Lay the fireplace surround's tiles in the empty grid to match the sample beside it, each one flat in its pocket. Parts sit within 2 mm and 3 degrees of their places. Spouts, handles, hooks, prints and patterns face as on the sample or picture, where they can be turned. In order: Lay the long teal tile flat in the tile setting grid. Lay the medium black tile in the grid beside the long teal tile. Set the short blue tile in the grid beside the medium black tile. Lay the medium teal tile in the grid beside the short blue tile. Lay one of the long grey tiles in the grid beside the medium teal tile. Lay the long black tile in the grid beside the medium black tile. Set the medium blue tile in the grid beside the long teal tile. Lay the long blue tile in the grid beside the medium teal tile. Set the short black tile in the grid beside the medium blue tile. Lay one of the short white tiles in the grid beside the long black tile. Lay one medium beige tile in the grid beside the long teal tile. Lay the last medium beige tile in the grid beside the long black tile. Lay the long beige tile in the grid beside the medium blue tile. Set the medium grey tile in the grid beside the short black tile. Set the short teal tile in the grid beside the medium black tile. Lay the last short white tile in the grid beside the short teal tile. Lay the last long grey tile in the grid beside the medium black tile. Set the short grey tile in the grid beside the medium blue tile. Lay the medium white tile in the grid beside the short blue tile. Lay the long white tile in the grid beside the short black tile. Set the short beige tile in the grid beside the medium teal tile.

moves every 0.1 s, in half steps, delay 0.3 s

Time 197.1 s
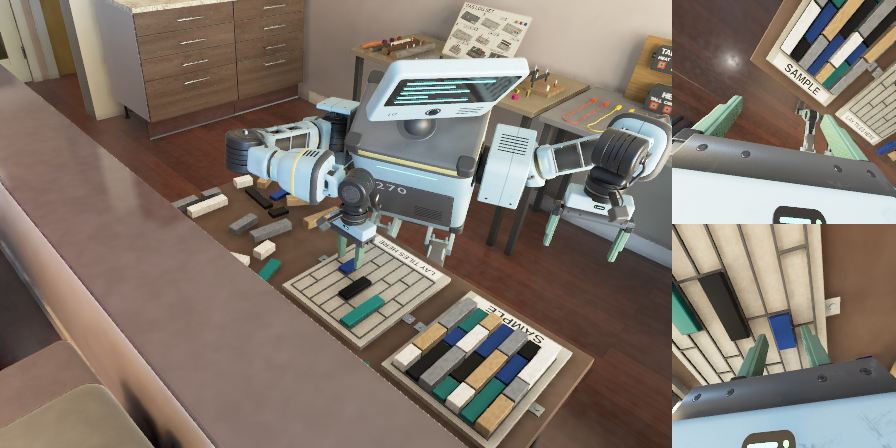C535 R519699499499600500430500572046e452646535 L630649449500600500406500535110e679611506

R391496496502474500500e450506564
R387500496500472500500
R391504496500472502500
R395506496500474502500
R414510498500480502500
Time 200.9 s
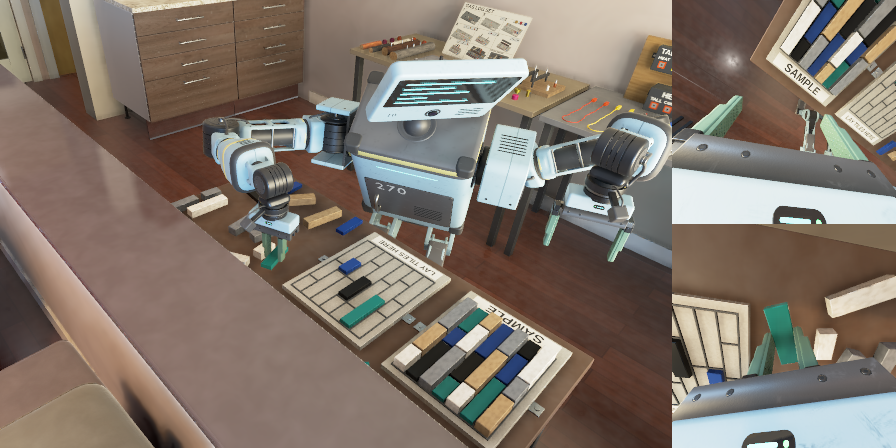C535 R475695497500600500409500542027e433650561 L630649449500600500406500535110e679612506

R604500527500520498500
R604500527500520498500
R602500529500520498500e544480447
R602500529500520500500e552474444
R600504527500518500500
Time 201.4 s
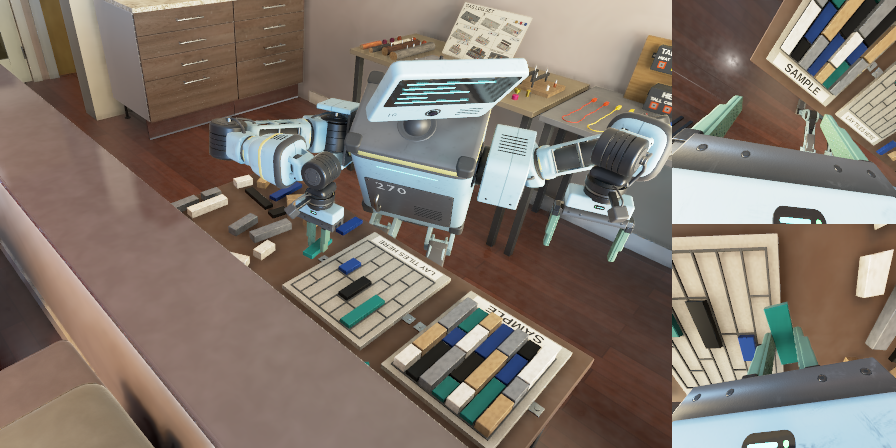C535 R502693504499600500419499558027e440645550 L630649449500600500406500535110e679611506

R594508525502516500500
R576514521500512498500
R551520514500506498500
R527524508
R508522501
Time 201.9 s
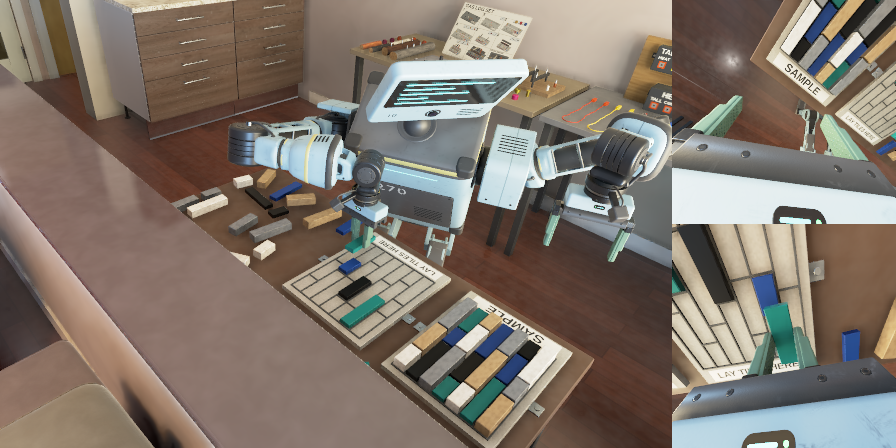C535 R529694511499600500429499571027e455640534 L630649449500600500406500535110e679612506

R500516500
R500510500
hold
hold
hold
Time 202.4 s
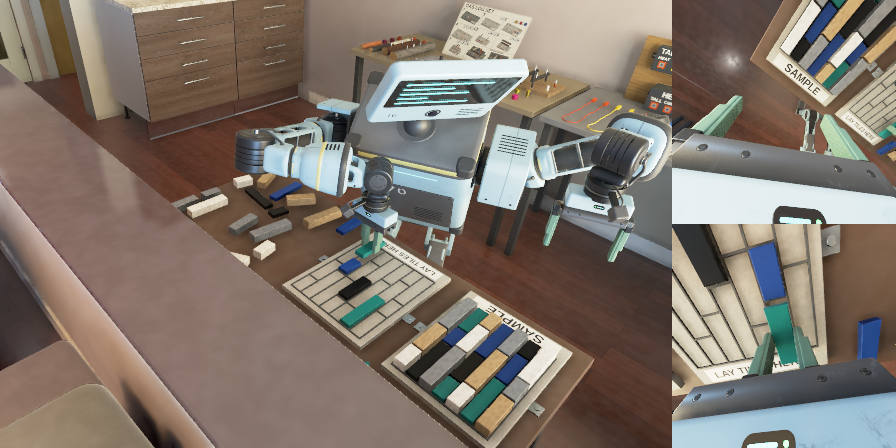C535 R534700512500600500431499572027e459643529 L630649449500600500406500535110e679612506

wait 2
R500510500
R500518498
R498520500
R500514500
R500512500
R500510500
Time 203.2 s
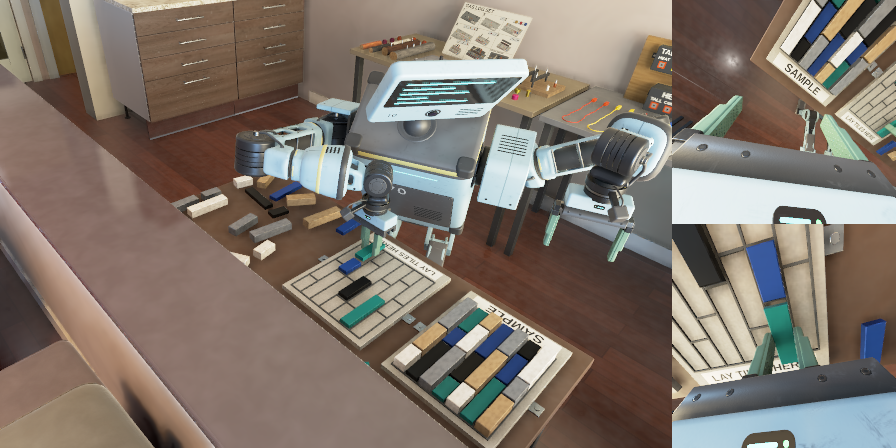C535 R534702512500600500431499572027e459644529 L630649449500600500406500535110e679612506

R500508500
hold
hold
R500504500500500500513
R500502500
R500500500
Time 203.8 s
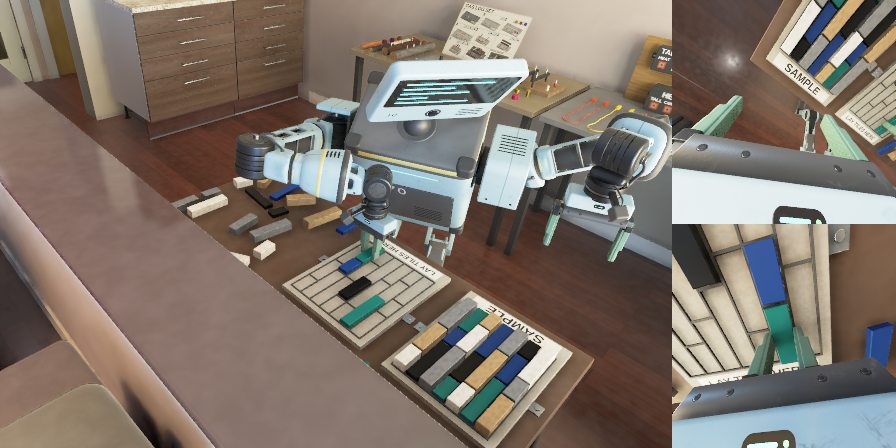C535 R534705512499600500431500572027e459646529 L630649449500600500406500535110e679612506

R500496500
hold
hold
hold
R500482500e500480502
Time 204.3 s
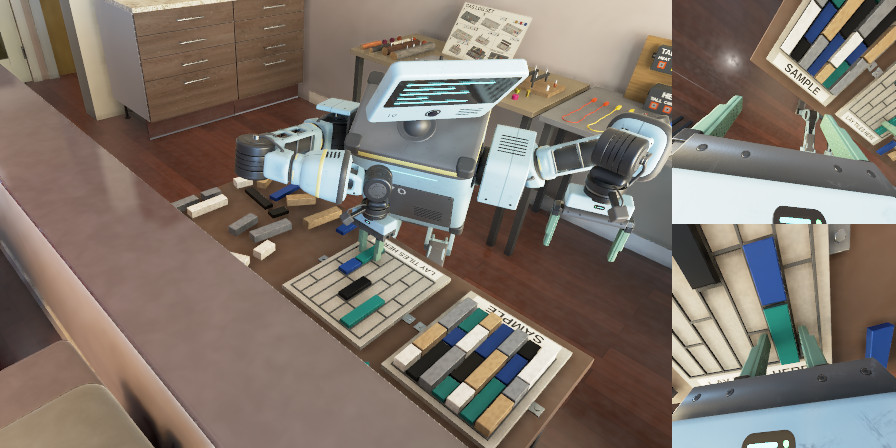C535 R534705512499600500431500572040e459646529 L630649449500600500406500535110e679612506

R496464502500500500506
R479448510
R455442517500502500500
R430454527500504500500
R410476537500506500500
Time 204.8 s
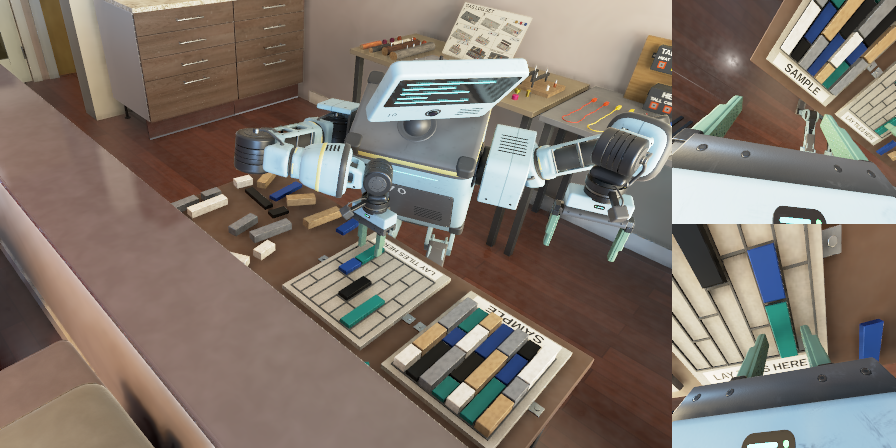C535 R533699512499600500431500572046e459642530 L630649449500600500406500535110e679612506

R403492539500506500500e424506590
R401498539502506500500e429512597
R403500539502506500500e435518603
R403502539500506502500e444524606
R401500539500506502500e452522614
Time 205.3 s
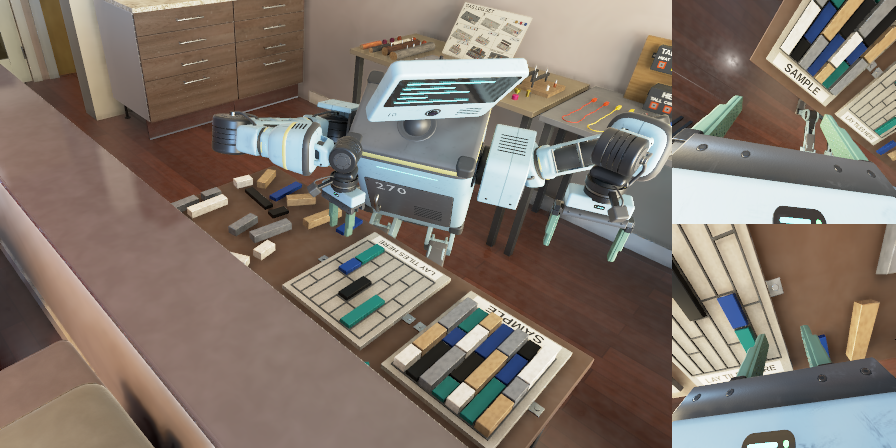C535 R511691521500600499434500575046e442640547 L630649449500600500406500535110e679612506

R401500539500506502500e462522617
R403502539500506500500
R408506537500506500500
R426512529
R443516522502502502500
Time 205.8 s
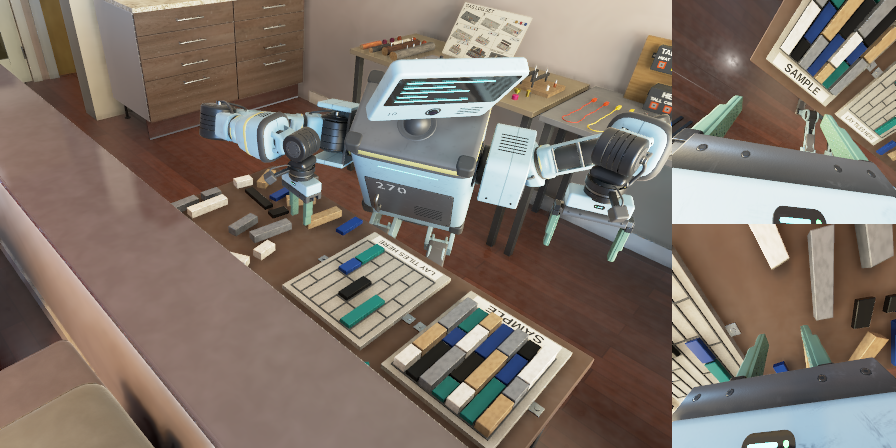C535 R485691532500600500438500579046e428646578 L630649449500600500406500535110e679611506

R467518512
R484518505
R494514502
R498508500
R500504500
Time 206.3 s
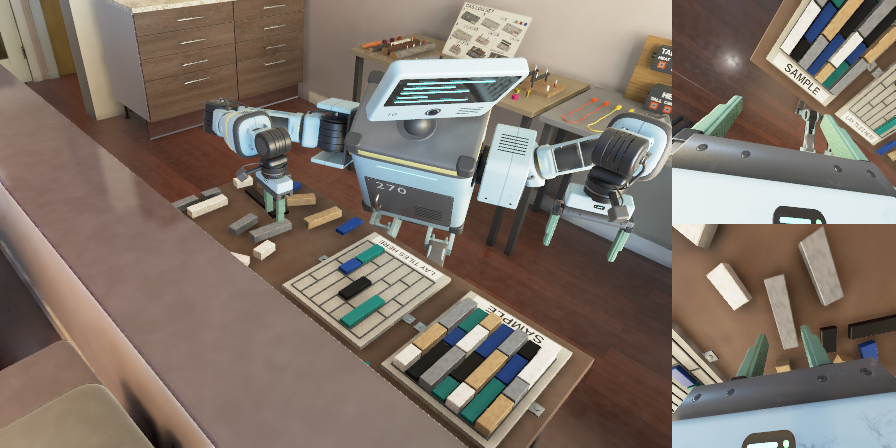C535 R469695538500600501440500580046e425652599 L630649449500600500406500535110e679611506

hold
hold
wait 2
R494512494
R485524489
R485532489
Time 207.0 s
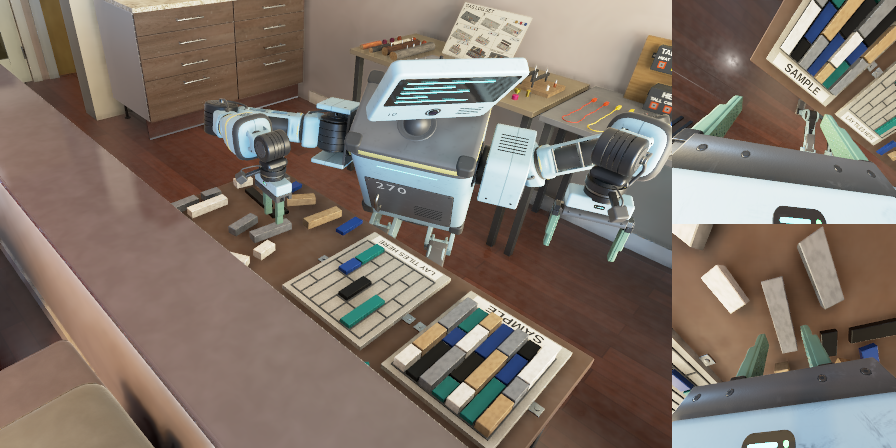C535 R469697538500600501440499580046e425653600 L630649449500600500406500535110e679611506

R487534491
R492528495
R498518498
R500508500
hold
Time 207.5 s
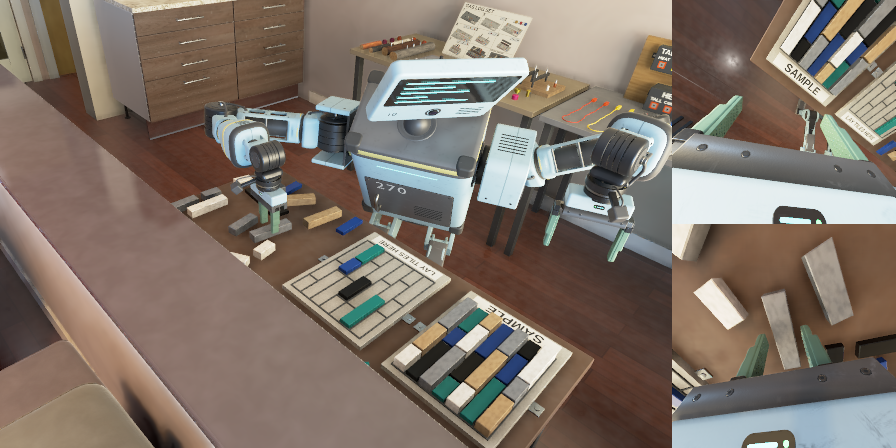C535 R466704536500600501440499580046e425655600 L630649449500600500406500535110e679611506

R500500500
R500500500500500500475
hold
hold
hold
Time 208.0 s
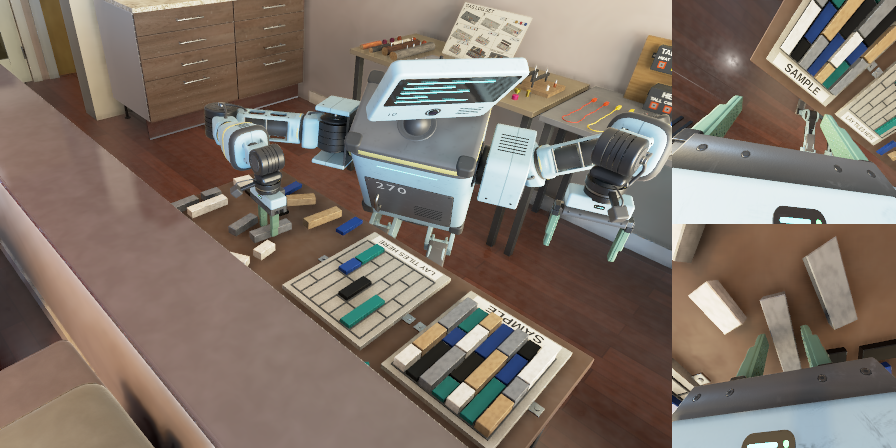C535 R466706536500600501440499580045e425656601 L630649449500600500406500535110e679611506

hold
R500500500500500500493
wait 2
R500484500
R502464498
R516444493e498478478
R533434488500498500500e501468460 Le498498500
R561444478500496500500
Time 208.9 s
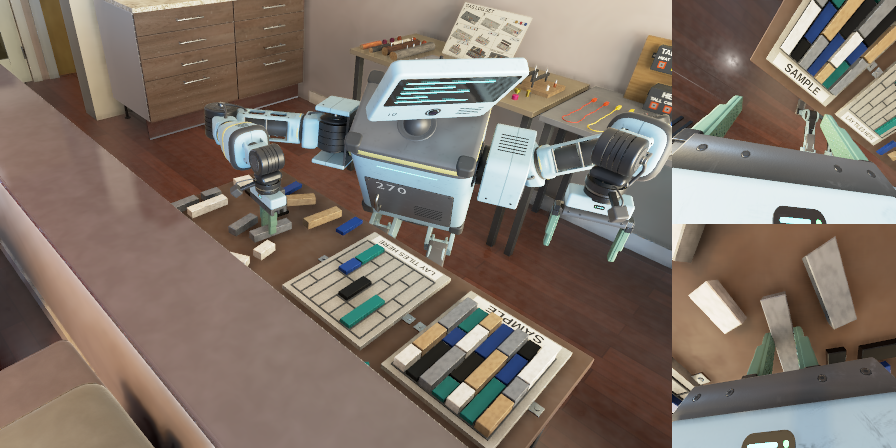C535 R466704536500600501440499580028e425656601 L630649449500600500406500535110e679611506

R582466470500494500500
R596484465500494500500
R598496465500494500500e524470392
R596500465500494498500e534474393
R596498465500494498500e543476395
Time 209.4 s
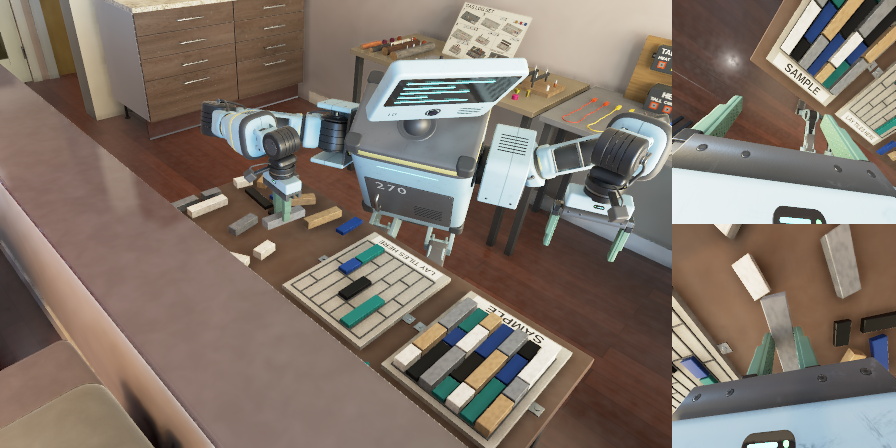C535 R477691532499600500438499578028e426649586 L630649449500600500406500535110e679611506

R596500465500494498500e551476398
R596500465498494500500
R592504465500494500500
R586510468500494498500
R565516477
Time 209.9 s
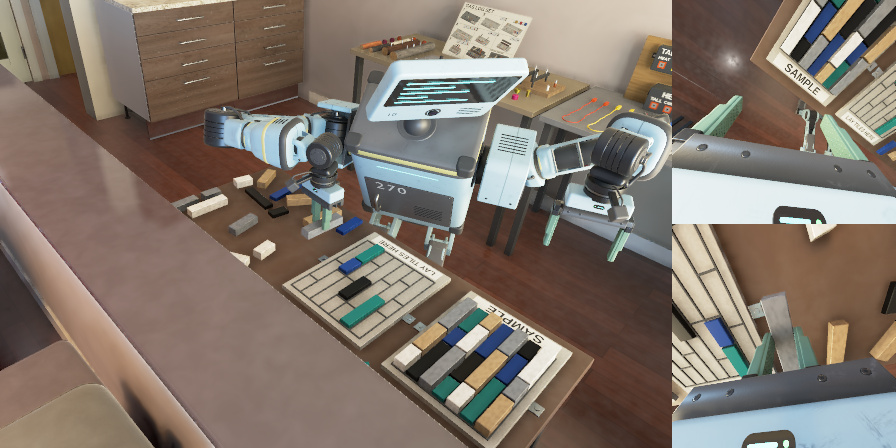C535 R503691522499600501434499575028e436642557 L630649449500600500406500535110e679611506

R543522485
R522522492
R506518498e506506494
R500514500
R498508500
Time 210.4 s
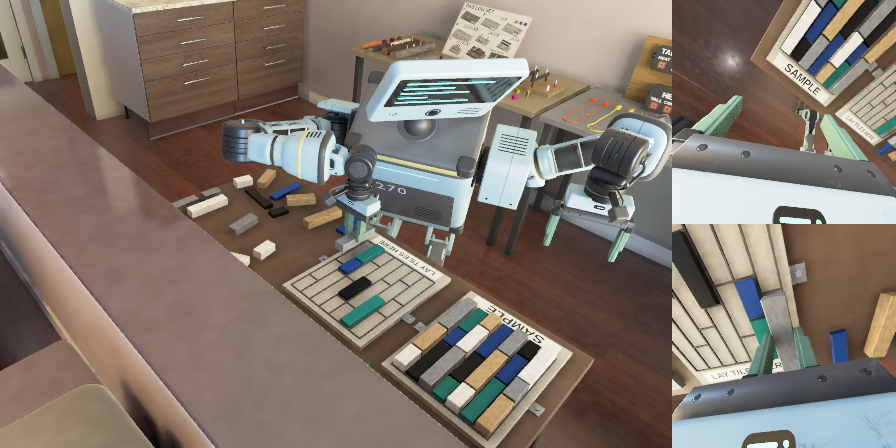C535 R523694514499600500431499572028e450641537 L630649449500600500406500535110e679611506

R500504500
R500500500
hold
hold
hold
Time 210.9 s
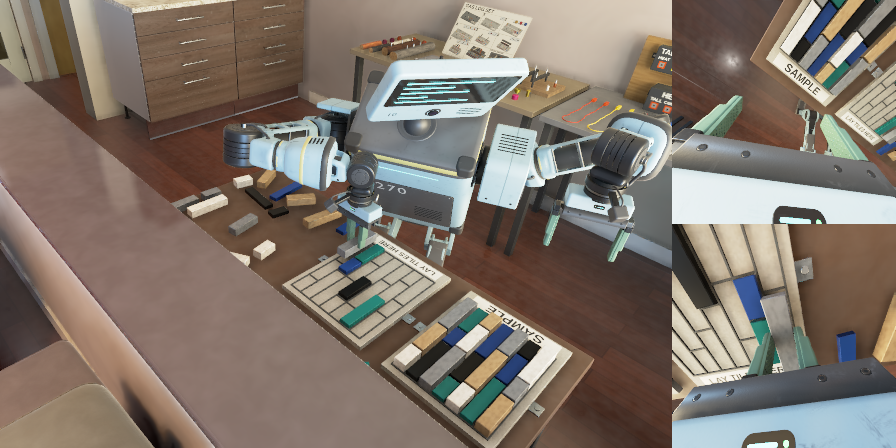C535 R524698514500600500431500572028e451643536 L630649449500600500406500535110e679611506

R500508500
R500516500
R500518502
R500514502
R500512500
R500510500
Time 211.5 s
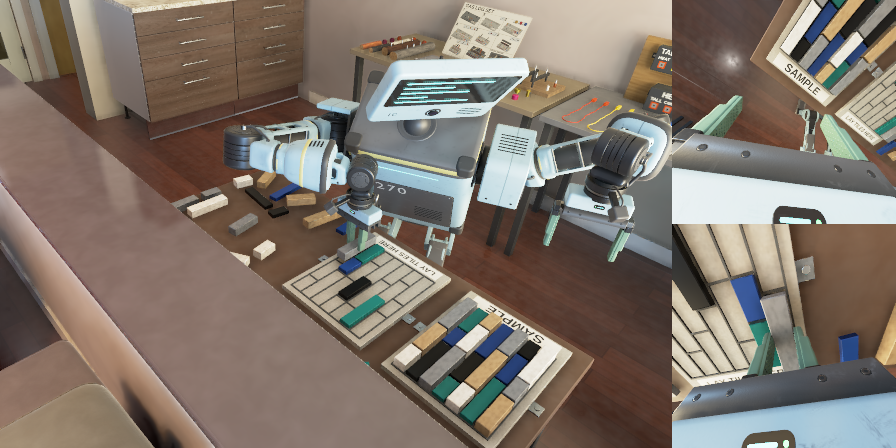C535 R524700514500600500431500572028e451644536 L630649449500600500406500535110e679611506

hold
hold
R500502500500500500513
R500500500
R500498500
R500496500
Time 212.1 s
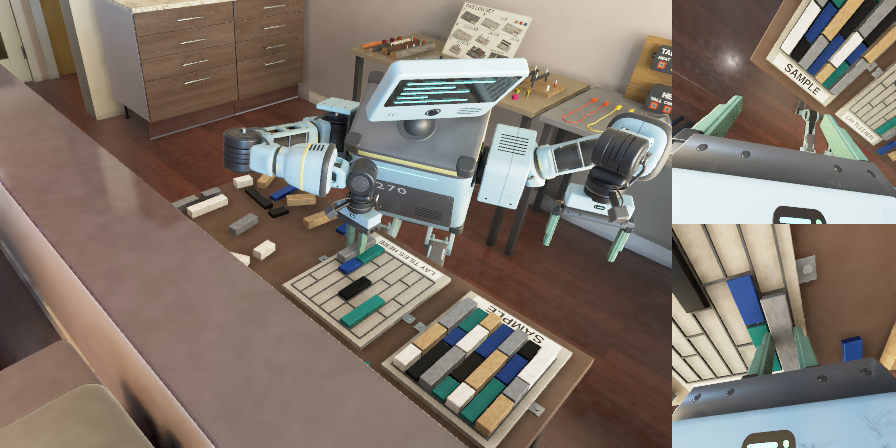C535 R524702514500600500431500572028e451645536 L630649449500600500406500535110e679611506

hold
hold
hold
R500482500 L484506505
R500464500e502470506 L467512508500498500500
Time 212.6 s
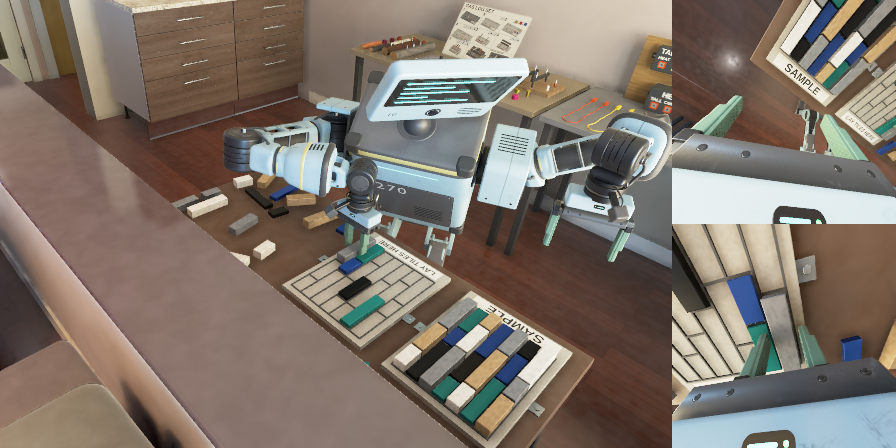C535 R524702514500600500431500572041e451645536 L630649449500600500406500535110e679611506

R500444500e503462508 L445520514500496500500
R500432500e505464508 L425526519500492500500
R500442500e506470506 L414530524500488500500
R500462500 L408532525500488500500
R500482500 L406534525500488500500e448478478
